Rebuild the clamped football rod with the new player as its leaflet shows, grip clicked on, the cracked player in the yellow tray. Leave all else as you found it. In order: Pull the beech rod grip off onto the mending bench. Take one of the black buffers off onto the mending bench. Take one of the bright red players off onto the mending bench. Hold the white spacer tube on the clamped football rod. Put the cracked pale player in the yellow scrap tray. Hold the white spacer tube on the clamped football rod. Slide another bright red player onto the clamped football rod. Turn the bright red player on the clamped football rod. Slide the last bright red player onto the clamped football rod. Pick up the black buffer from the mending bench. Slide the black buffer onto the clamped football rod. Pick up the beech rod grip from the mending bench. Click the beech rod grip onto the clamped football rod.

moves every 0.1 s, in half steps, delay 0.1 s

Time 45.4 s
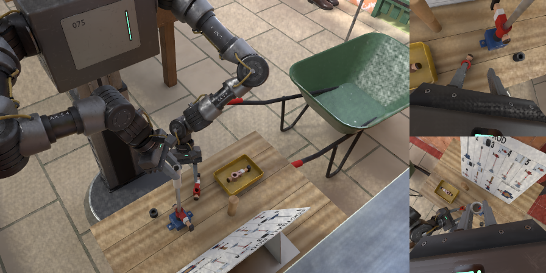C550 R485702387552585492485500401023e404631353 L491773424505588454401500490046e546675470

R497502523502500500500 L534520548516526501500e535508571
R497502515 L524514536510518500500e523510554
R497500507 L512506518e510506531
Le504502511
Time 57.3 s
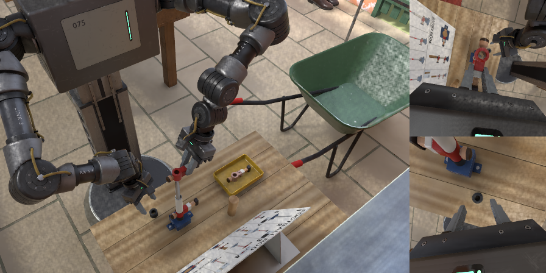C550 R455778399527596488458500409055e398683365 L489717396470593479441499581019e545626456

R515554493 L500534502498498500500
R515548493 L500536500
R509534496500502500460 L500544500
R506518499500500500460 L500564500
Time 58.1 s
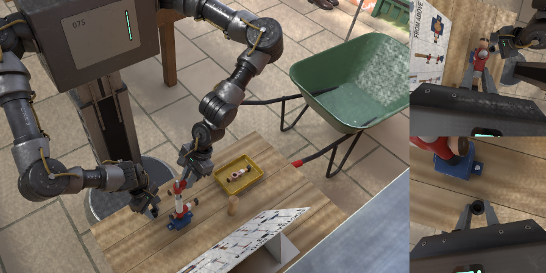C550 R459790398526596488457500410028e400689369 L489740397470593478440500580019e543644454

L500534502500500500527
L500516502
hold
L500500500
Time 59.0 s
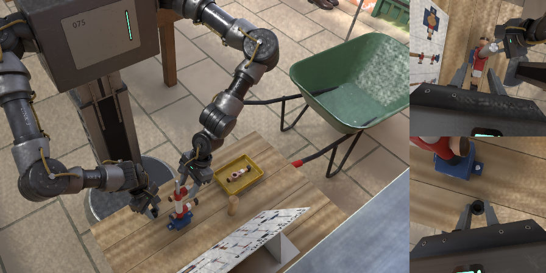C550 R459789398526596488457500410028e400688369 L489746397470593478440500580046e543647454

R498468500 L517462515500492500500
R496454503 L525454522500482498500e528462529
R491436504500496500500 L531464532502470498500e532470536
R487424505500494500500 L536480538502464500500e533486542
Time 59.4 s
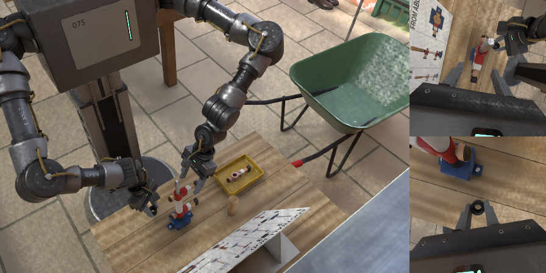C550 R458782398527596488458500409028e399684366 L493738400472593475434500575064e548641459

R487416505500492500500 L536496538502460500500e531502543
R489412504500492500500 L538506535500460500500e526506540
R495410503498492502500 L539512531500460500500
R500408500500490502500 L542516524502460500500
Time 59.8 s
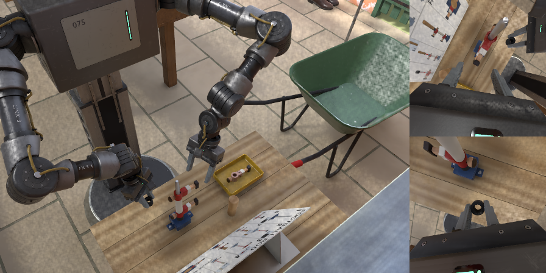C550 R455765399528595489463500407028e400674360 L500737407480593469416500554064e553642467

R506410501500490502500 L538520519502460500500
R510410498500490500500 L539524512502460498500
R516410497500490500500 L538526507502462498500
R524412495500490502500e529420490 L537528501500462500500
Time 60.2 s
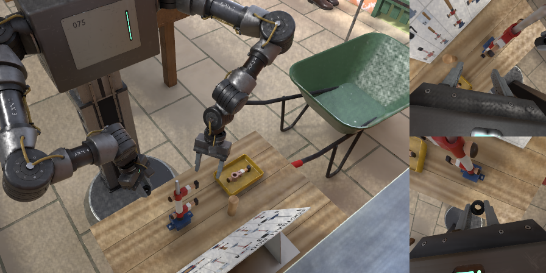C550 R457747399529595491469500405028e403660357 L508742410490593466404500529064e555646471

R531412494500490502500e531410494 L536530497500460500500
R539416492500490502500e532402498 L536532495500460500500
R545422491500490500500e527410503 L533532491502460500500
R551424488500490500500 L533534489502460500500
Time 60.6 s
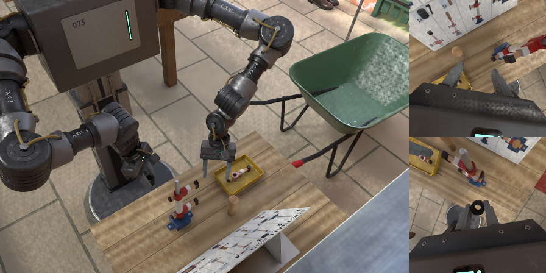C550 R463730397528596493476500403028e410642356 L516748410499594465400500502064e555651471

R558432484500490500500 L532534487502460498500
R566442483500492500500 L534536487500460498500
R566460485500492500500 L536540485500460500500
R560478486 L538540486500462500500
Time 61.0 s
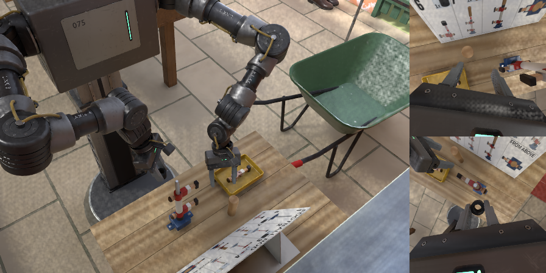C550 R475717394528596495482500402028e414633358 L522755407509594467403500474064e552657468

R545494489500496498500 L531536490500470500500
R527502492 L521528492500478500500e487514486
R511504496 L511514494500488500500e492506489
hold
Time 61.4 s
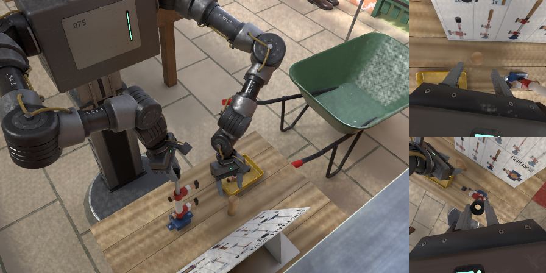C550 R483716392529596495484500401028e417633360 L528762405515594469410500456064e549660466

L500500502
hold
hold
R500512500 L501512496
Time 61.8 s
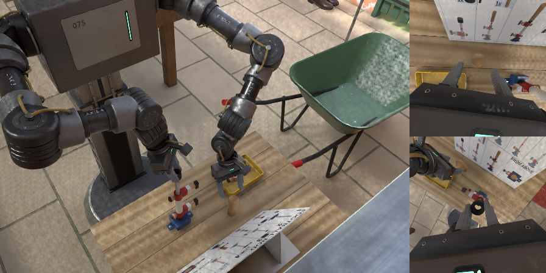C550 R483716392529596495484500401028e417633360 L528762405515594469410500456064e550660466

R498524498 L504526491
R498534498 L507544486
R500536500 L511554482
R500542502 L510562480
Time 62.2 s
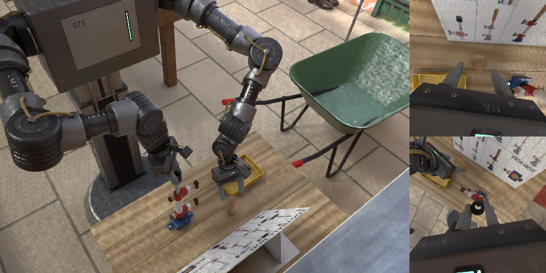C550 R483721392529596495484500401028e417638360 L529768403515594470410500456064e547666465

R500550500 L511562482
R498562500 L507552484
R500568500 L506536489
R498558500 L503518493
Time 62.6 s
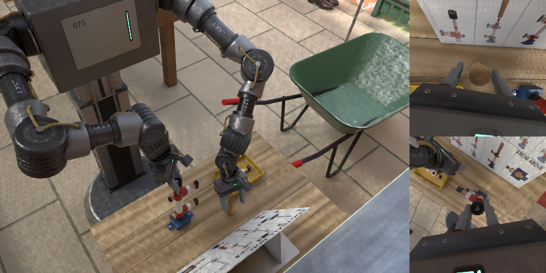C550 R483732392529596495484500401028e417646361 L531779399515594470410500456064e542673463

R500538500500500500500
R500516502
R500506502
hold
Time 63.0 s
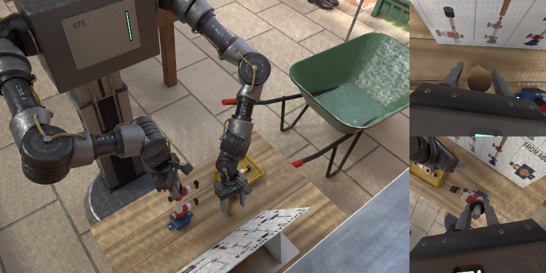C550 R483739392529596495484500401028e417650361 L531781399515594469410500456064e541673463

R498500500500500500526 L500500500500500500460
L502500500500500500460
L500500500500500500460
hold
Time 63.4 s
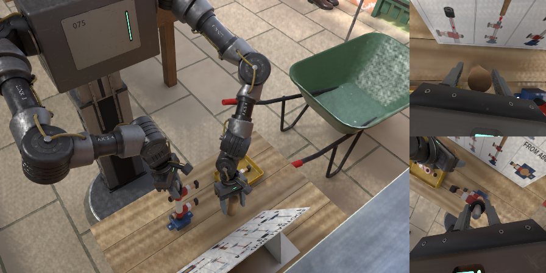C550 R483739392529596495484500401047e417650361 L531781399515594469410500456057e541673463

L500498500500500500460
L500500500500500500465
L500498500
R498494500 L500488500
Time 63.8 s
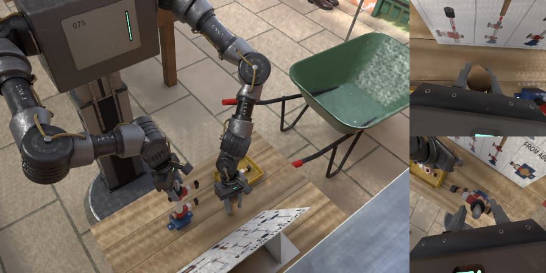C550 R483739392529596495484500401054e417650361 L531781399515594469410500456034e541673463

R496484501e499480496 L500472498
R492470502 L491446498500504500500
R486462503 L482424500502510500500
R474464503 L469408496500514500500
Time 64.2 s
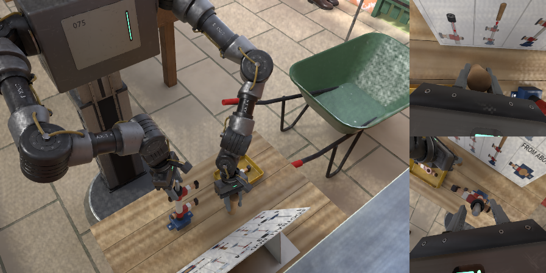C550 R482735392529596495484500401054e416646360 L530774398514594469410500457034e544667463

R460472506 L454400493500518500500e518430490
R441482502 L447398492500522500500e511426484
R428488496 L445398493502524500500
R427496480500500498500 L444398493502526500500
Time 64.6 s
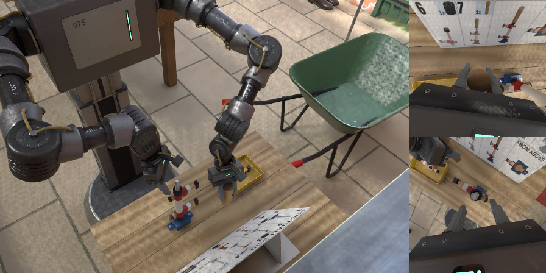C550 R473730393529596495484500401054e409643356 L522754398511594467405500469034e547653461

R440502465499500496500 L442398493502526500500
R460506445499500494500 L442398493500526500500
R482506432501500494500 L442400493500526500500
R504504420 L439402492502526502500
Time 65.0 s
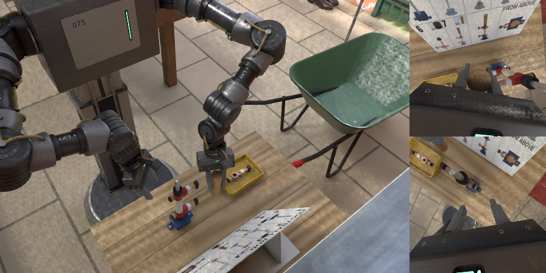C550 R463730385532595495484500401054e395644351 L511734396505594466401500486034e547640458

R518502419500500498500 L437404490502526502500e478426474
R529496421 L432410487502526500500e472430471
R534490424 L425414484500524500500e465434468
R534484434500500498500 L420434479500520500500e458448464
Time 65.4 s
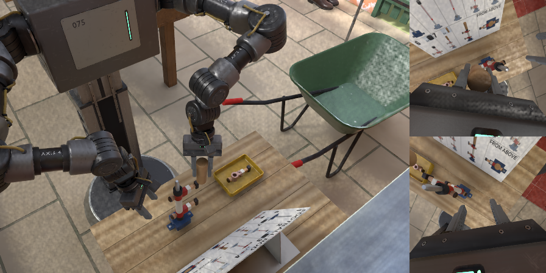C550 R466730369533594495484500401054e391643349 L498716394499594466400500504034e542626452

R526482448 L420456477500516500500
R517484464 L436478478500512500500
R510488478 L458492484500508500500
R506492491 L480498492
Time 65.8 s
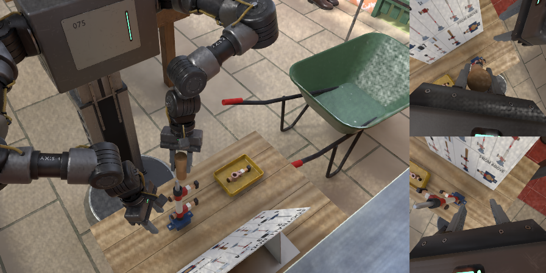C550 R471727359534594495485500401054e391641349 L484708390496594466401501514034e534622446

hold
hold
L500500500
hold
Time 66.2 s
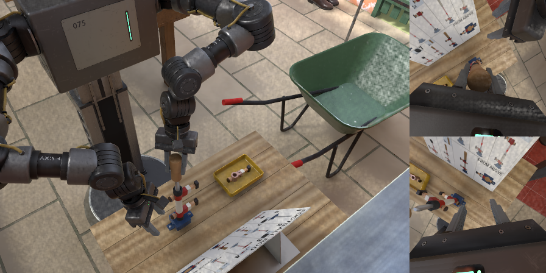C550 R472727358534594495484500401054e392641349 L482708390495594466401500515034e533622445

L500506498
L500518500
L500528500
L500534500
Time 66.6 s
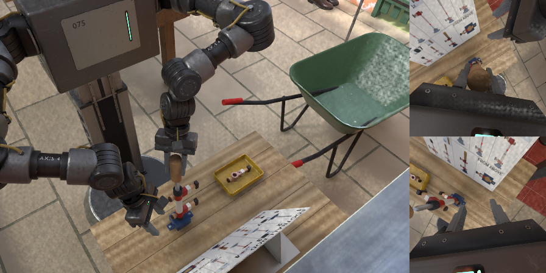C550 R471727358534594495484500401054e392641349 L482710389495594466401500515034e533624444

L500538500
L500544500
L500544500
L500542498
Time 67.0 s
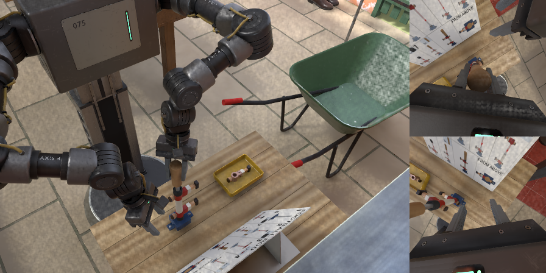C550 R471727358534594495484500401054e392641349 L482718389495594467401500515034e533631444

L500538500
L500532500
L500526500
L500522500
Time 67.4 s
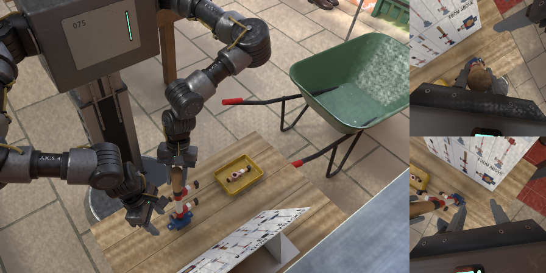C550 R472727358534594495484500401054e392641349 L482725389495594466401500515034e533635444

L500526498
L500526498502500502500
hold
hold
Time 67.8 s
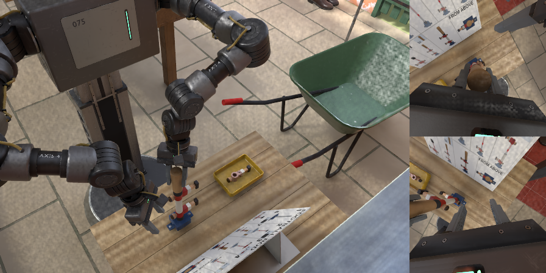C550 R471726359534594494484500401054e392641349 L482725390495593465401501515034e533636444

hold
L500518498
L500510498
L500502498
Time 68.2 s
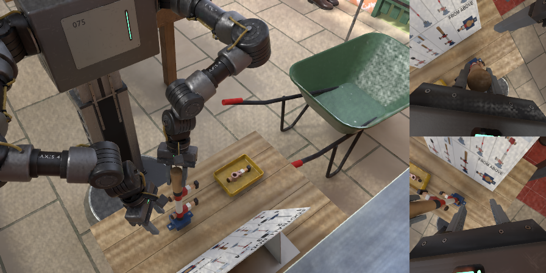C550 R471727359534594494484500401054e392641349 L482725390495594465401500515034e533636444

L500496498
L499494496
R500500500
L499494496
hold
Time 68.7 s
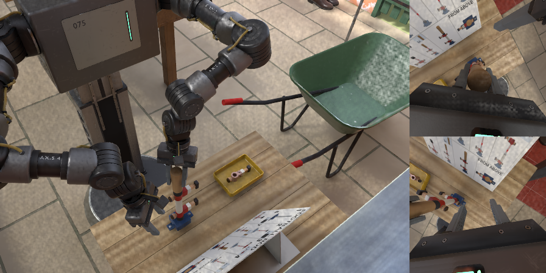C550 R472727359534594495484500401054e392641349 L482725390495594466401500515034e533635444

hold
L499496496
L499500496502500502530
hold
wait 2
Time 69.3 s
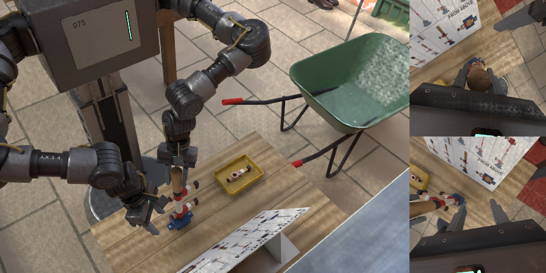C550 R472727359534594495484500401054e392641349 L482725389495594466401500515053e533635443

L500500500500500500500
hold
L501498504
L501488506
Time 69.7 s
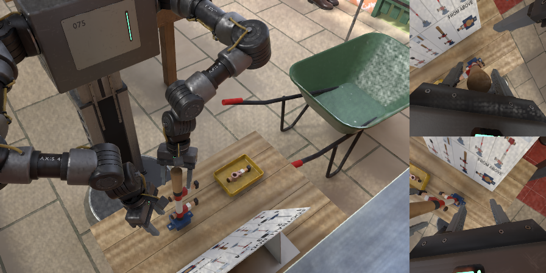C550 R472727358534594495484500401054e392641349 L482725389495594466401500515064e533635443

L502474510
L504450518
L504428528e514436518
L506414542
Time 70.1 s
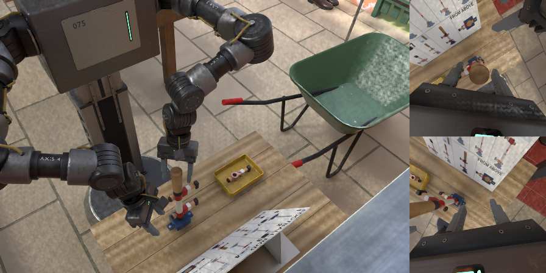C550 R472727358534594495484500401054e392641349 L483716392495594466401500515064e535628446

L507414556
L511424575
L512438587
L514452591
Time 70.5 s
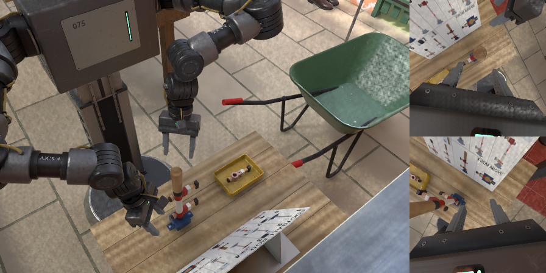C550 R472727358534594495484500401054e392641349 L485701406495594466401500515064e540615454

L513462583
L509474564
L504484542
L502492520
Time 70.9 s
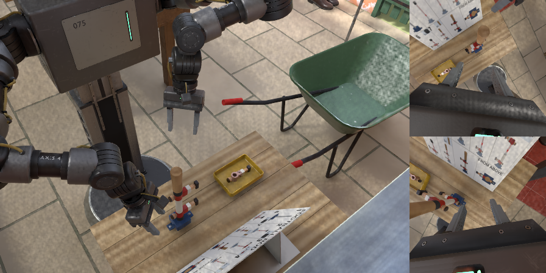C550 R472727359534594495484500401054e392641349 L487694419495594466401500515064e544609461

hold
hold
hold
hold
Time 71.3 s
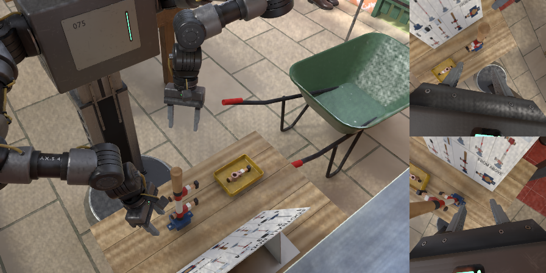C550 R472727358534594495484500401054e392641349 L487694420495594466401500515064e545609461

hold
hold
hold
hold
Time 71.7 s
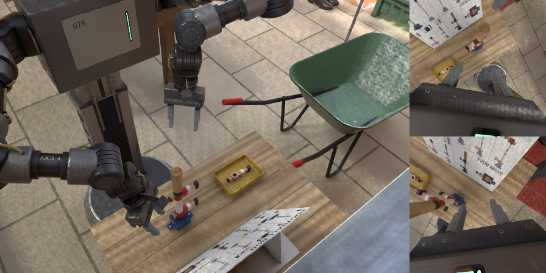C550 R472727358534594495484500401054e392641349 L487694420495594466401500515064e545609461

hold
hold
